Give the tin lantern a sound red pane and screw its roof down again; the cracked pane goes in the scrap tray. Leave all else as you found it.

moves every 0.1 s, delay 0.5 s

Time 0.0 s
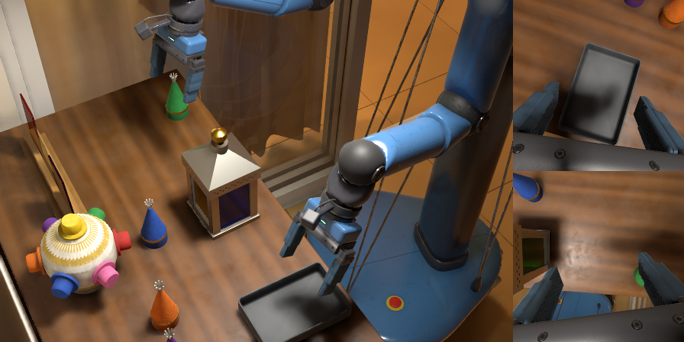C548 R455758539478596482431498572094e528734590 L518777438463587467440504580094e594748511

hold
R500493500499500502500 L498492504499503501500
R499482499498500504500 L494481509498508504462
R503471494497498506500 L489467517497515507500
R509463486496496508462 L484453525496522510500
R519469475498492506500 L482446529497525512500
R529482463502488502500 L482445529499525512500
R534493457504485498500 L484453524500522510500
R534498455505484497500 L488466517500516508500
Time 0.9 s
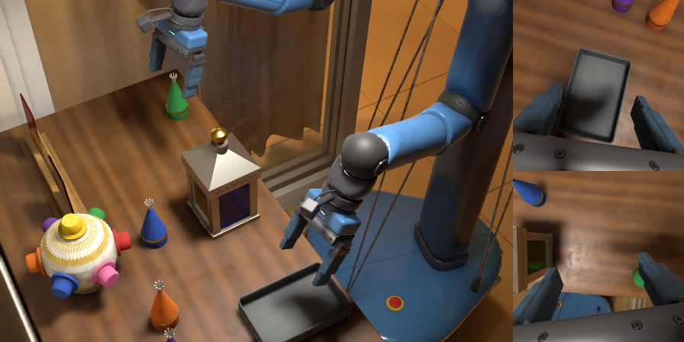C548 R455751538473594479430496572094e528734590 L515769442455584470450504586071e595748512

R533499457505485497500 L493481510500509505500
R534499460504486497500 L497492505501504502500
R528498468503488498500
R520498477502491499500
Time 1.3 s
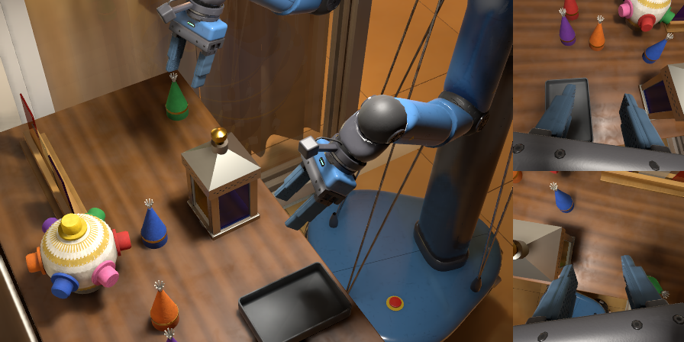C548 R466742523473593475420492559056e530732583 L508746454434574488483501599056e592748509

R512500487501495499500 L501500500
R504500495
hold
hold
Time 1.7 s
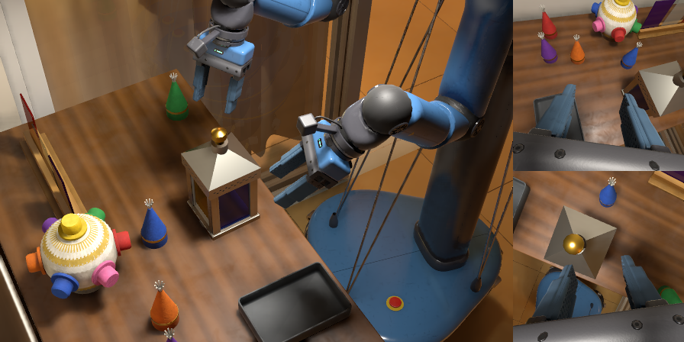C548 R480742506481596477409492540056e533728573 L506741457430571494491500600056e591747507

R500500500501500499500
R498505497504501496500
R495510494508502493500
R493514491511503491500
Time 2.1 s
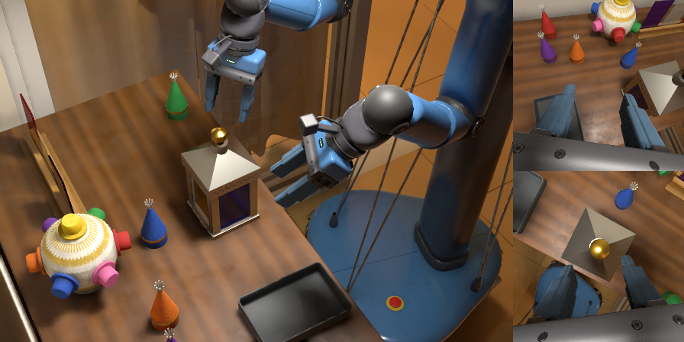C548 R483742502483596478407492536056e533727571 L506741457430571494491500600056e591747507

R492515491512503491488
R494515494510503493500
R497514497507502495500
R500512499
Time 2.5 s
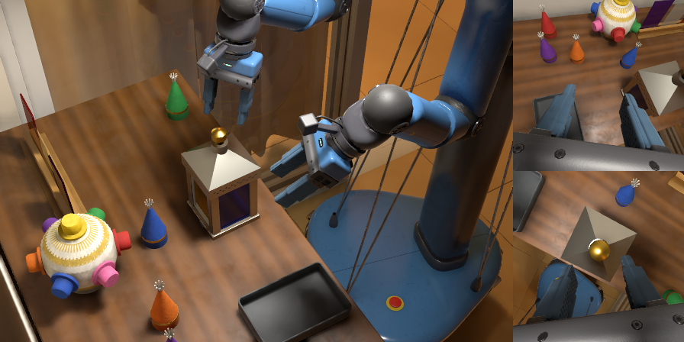C548 R482745501490599486407496537056e531723567 L506741457430571494491500600056e591747507

R501510500
R501506501500500500500
hold
hold
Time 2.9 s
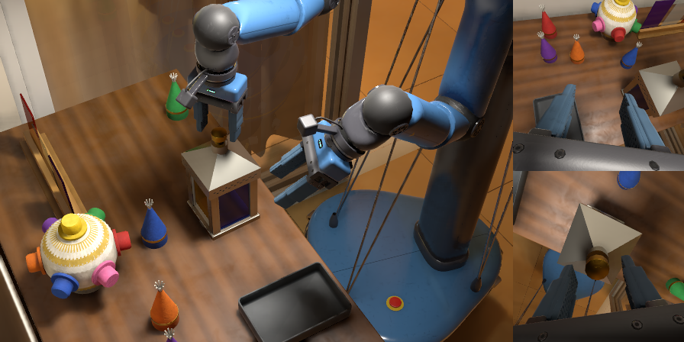C548 R479752498500600500409500540052e525714560 L506741457430571494491500600056e591747507

R500500499
hold
hold
hold
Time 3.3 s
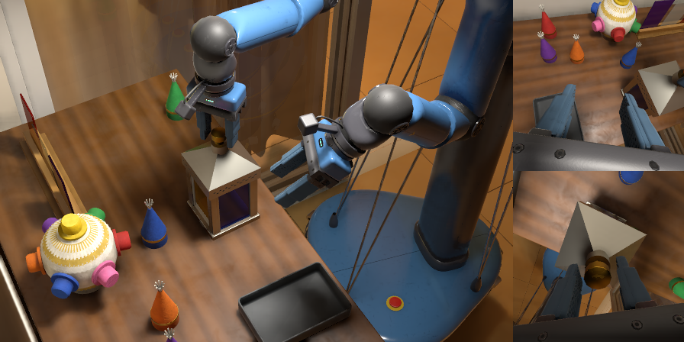C548 R480754498500600500409500540044e525714560 L506741457430571494491500600056e591747507

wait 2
R500500500499500500460
R500500500499500500460
R500500501500500500460
hold
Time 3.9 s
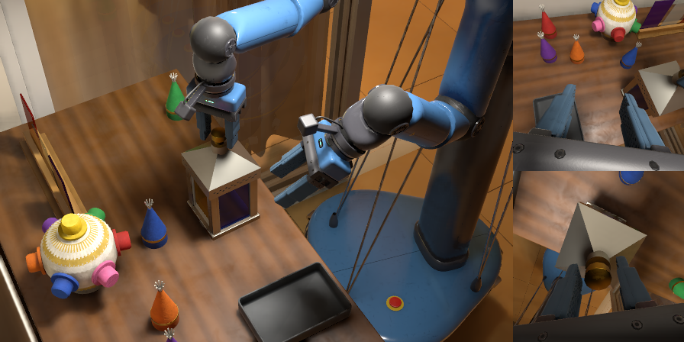C548 R479754498500600500409500540044e525714560 L506741457430571494491500600056e591747507

R500500500500500500460
R500500500
R500500500500496500500
R500500501500477500500
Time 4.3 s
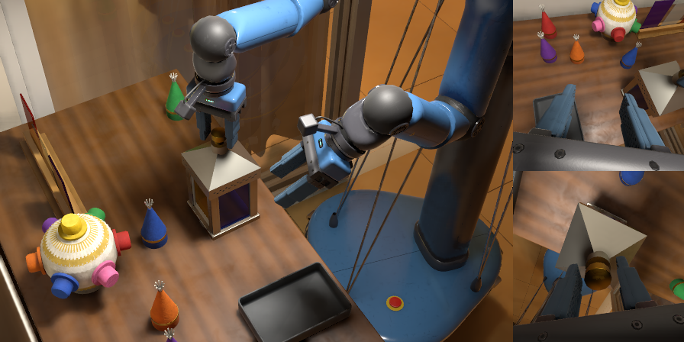C548 R479754498500600500409500540040e526714561 L506741457430571494491500600056e591747507

R500500501500456500500
R500500501500447500500
R500500501500446500500
R500500501500445500500
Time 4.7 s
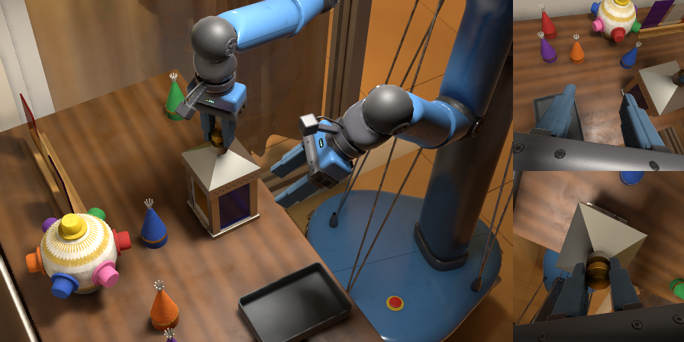C548 R480754498500600500408500538028e526714561 L506741457430571494491500600056e591747507

R500500501500445500500
R500500501500445500500
R500500501500445500500
R500500501500445500500
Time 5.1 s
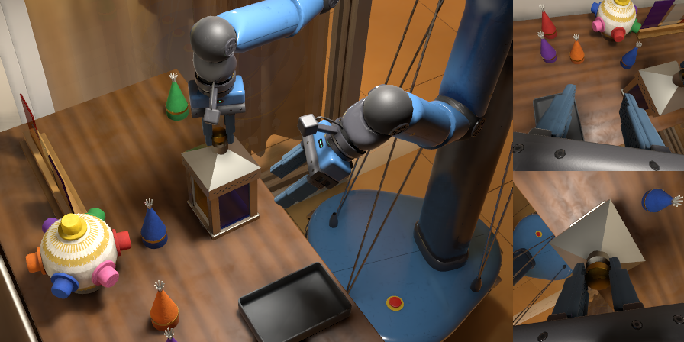C548 R480754498500600500406500466028e526714561 L506741457430571494491500600056e591747507

R500500501500446500500
R500500501500446500500
R500500501500445500500
R500500501500445500500
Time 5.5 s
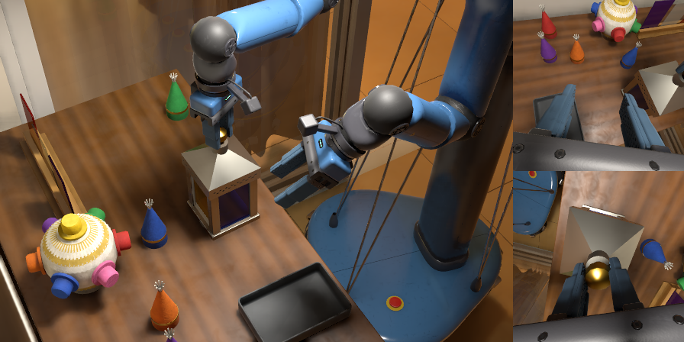C548 R480754498500600500462500407028e525714560 L506741457430571494491500600056e591747507

R500500501500445500500
R500500501500445500500
R500500501500446500500
R500500501500446500500
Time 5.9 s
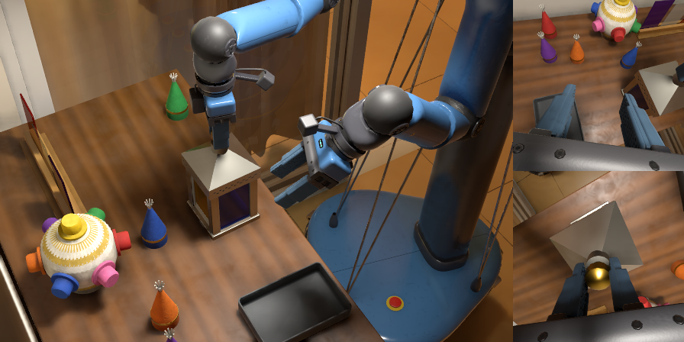C548 R480754498500600500543500410028e526714560 L506741457430571494491500600056e591747507

R500500501500445500500
R500500501500445500500
R499500501500445500500
R499500501500445500500
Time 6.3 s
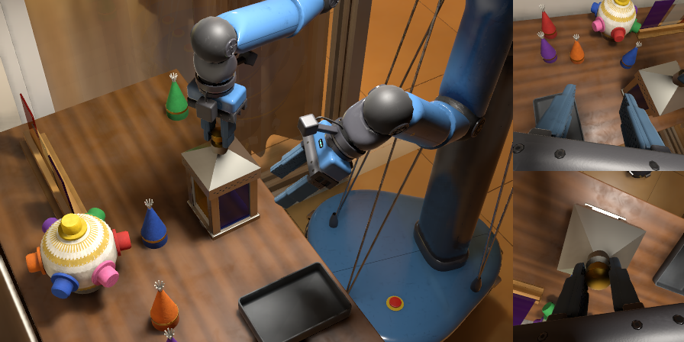C548 R480754498500600500598500481028e526714560 L506741457430571494491500600056e591747507

R499500501500446500500
R499500501500445500500
R499500501500445500500
R499500501500445500500
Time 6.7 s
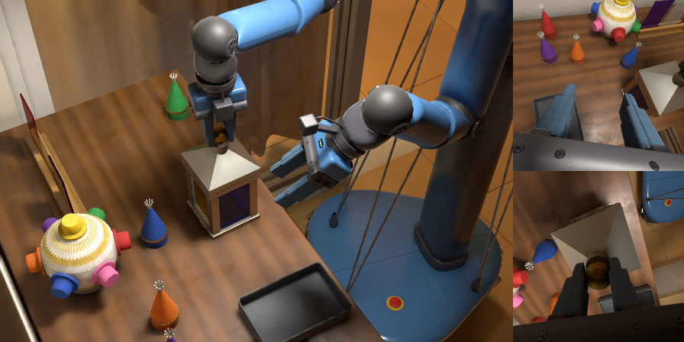C548 R480754498500600500586500552028e526714560 L506741457430571494491500600056e591747507

R499500501500446500500
R499500501500446500500
R499500501500449500500
R499500501500468500500
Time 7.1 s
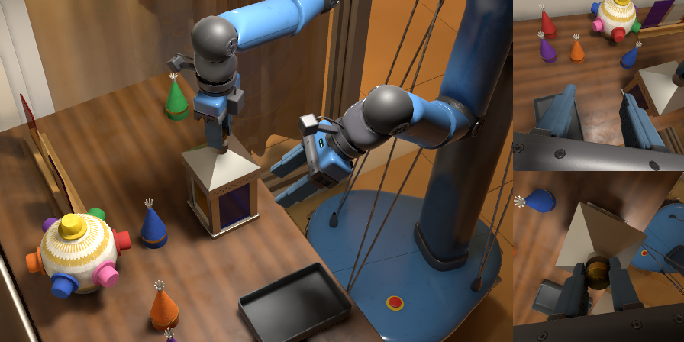C548 R480754498500600500519500598028e526715561 L506741457430571494491500600056e591747507

R499500500500489500500
hold
hold
R499500501500500500510
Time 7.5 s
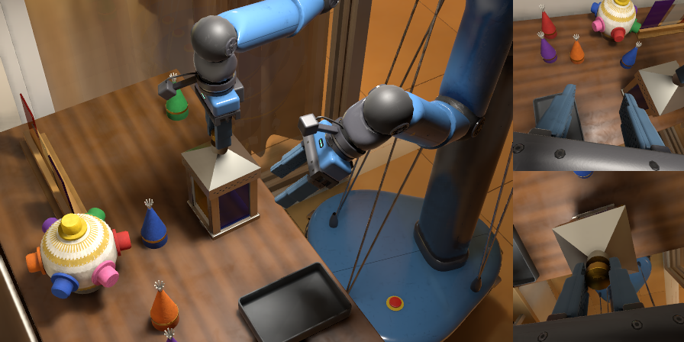C548 R480754498500600500442500582028e526715561 L506741457430571494491500600056e591747507

hold
R499500500500501500500
R500500500
R501499500500513500500
R501499500500534500500
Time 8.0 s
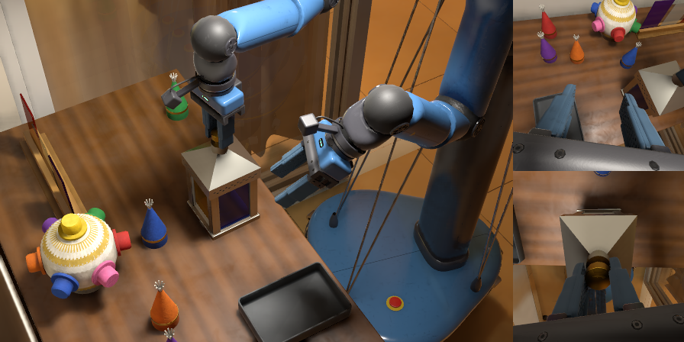C548 R480754498500600500434500575028e526714561 L506741457430571494491500600056e591747507

R500499500500549500500
R500500500500554500500
R500500500500555500500
R500500500500555500500
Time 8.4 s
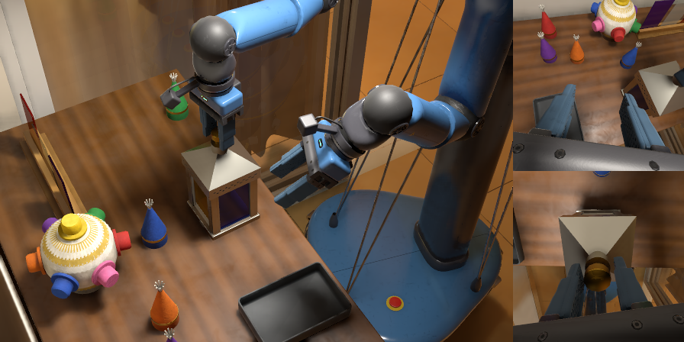C548 R479754498500600500437500577038e526714561 L506741457430571494491500600056e591747507

R500499500500555500500
R501499500500554500500
R501500500500554500500
R500500501500555500500
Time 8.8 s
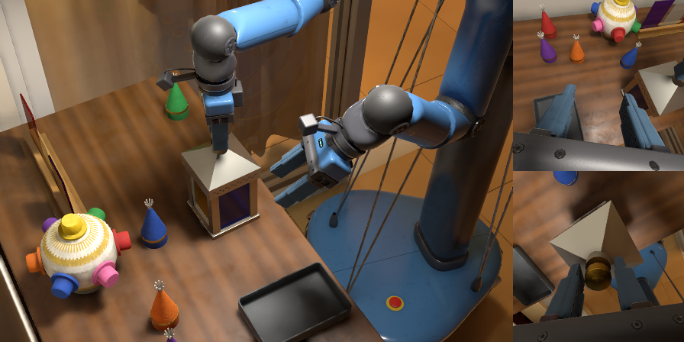C548 R479754498500600500505500600038e526714561 L506741457430571494491500600056e591747507

R500500501500555500500
R500500500500555500500
R500500500500554500500
R500499500500554500500
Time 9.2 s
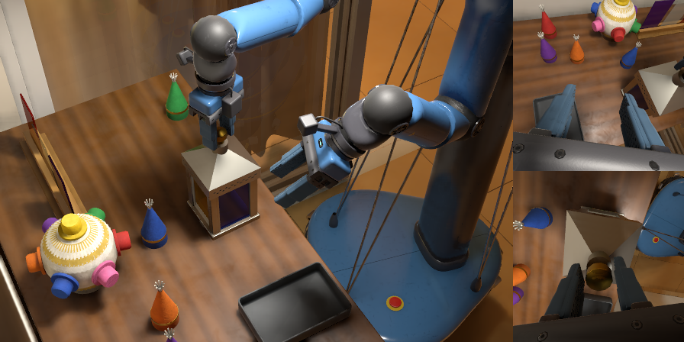C548 R479754498500600500577501564038e526715561 L506741457430571494491500600056e591747507

R501499500500555500500
R501500500500555500500
R500500500500555500500
R500500500500554500500
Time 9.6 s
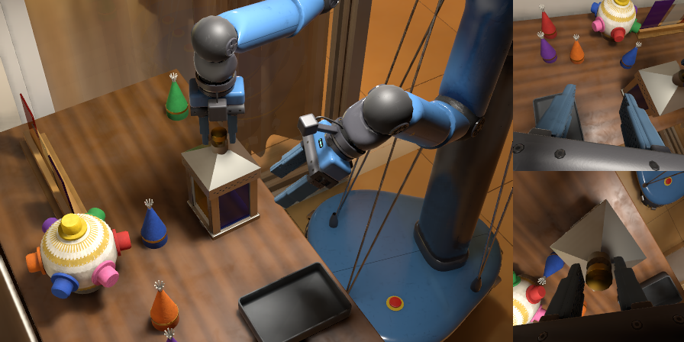C548 R479754498499600500599501485038e526714561 L506741457430571494491500600056e591747507

R500499501499554500500
R500499501499555500500
R500500500500555500500
R500500500500554500500
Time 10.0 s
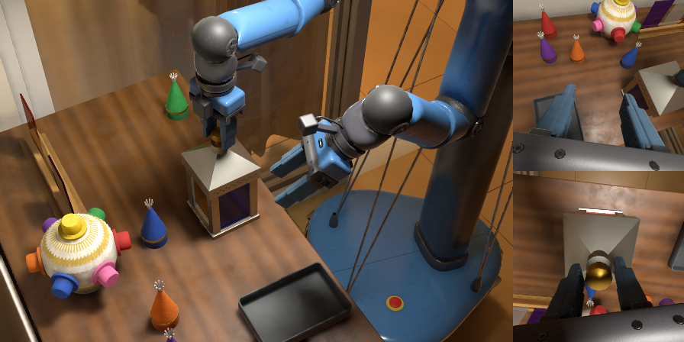C548 R480754498500600501556501417038e526714560 L506741457430571494491500600056e591747507

R500500500500554500500
R500500500500555500500
R501499500500555500500
R501499500499555500500
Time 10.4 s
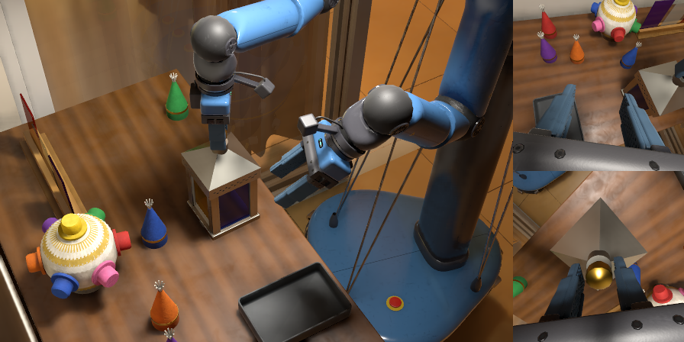C548 R479754498500600500476500403038e525714560 L506741457430571494491500600056e591747507

R500500500499554500500
R500500500500554500500
R500500500500542500500
R500500500500520500500
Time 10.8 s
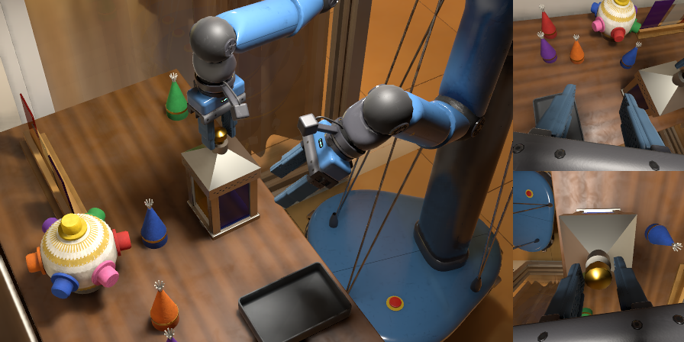C548 R479754498500600500412500453038e525714560 L506741457430571494491500600056e591747507

hold
hold
R500499500500500500461
hold
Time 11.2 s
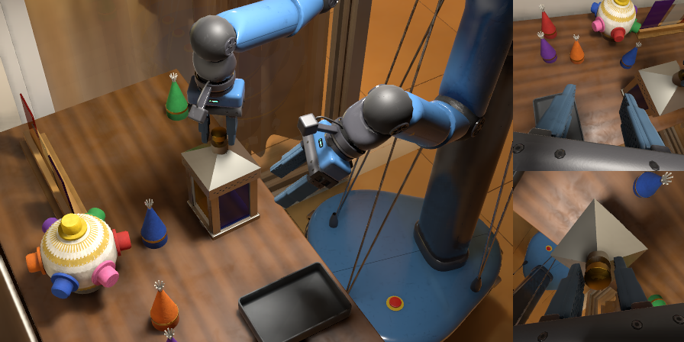C548 R480754498500600500405500531038e526714561 L506741457430571494491500600056e591747507

hold
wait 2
R500500501
R500500501500487500500
R500500501500465500500
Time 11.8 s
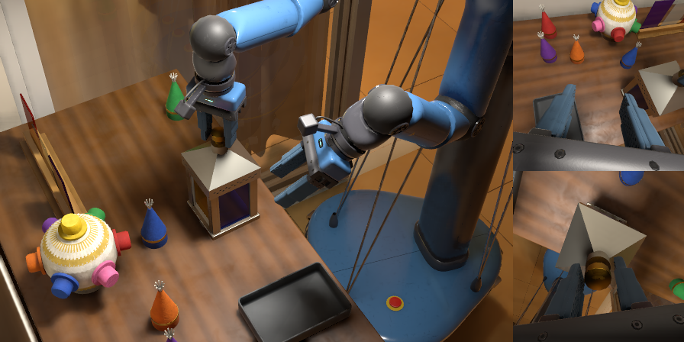C548 R479754498500600499408500540038e525714561 L506741457430571494491500600056e591747507

R500500501500451500500
R500500501500446500500
R500500501500445500500
R500500501500446500500
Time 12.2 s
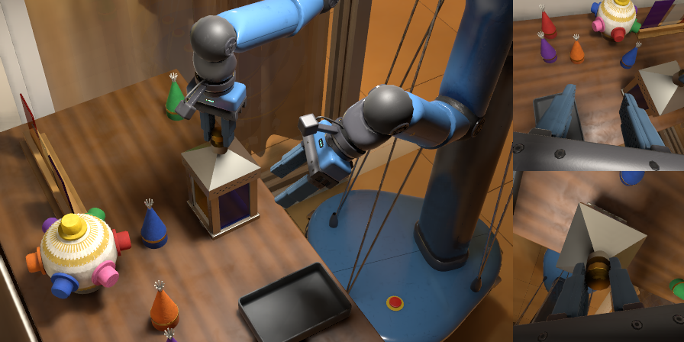C548 R480754498500600499407500538028e525714561 L506741457430571494491500600056e591747507

R500500501500446500500
R500500501500445500500
R499500501500445500500
R499500501500445500500
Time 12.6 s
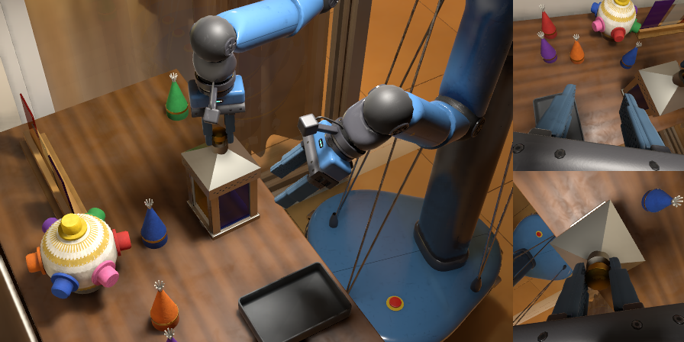C548 R480754498501600500406500466028e525714560 L506741457430571494491500600056e591747507

R499500501500445500500
R499500501500446500500
R499500501500446500500
R499500501500445500500
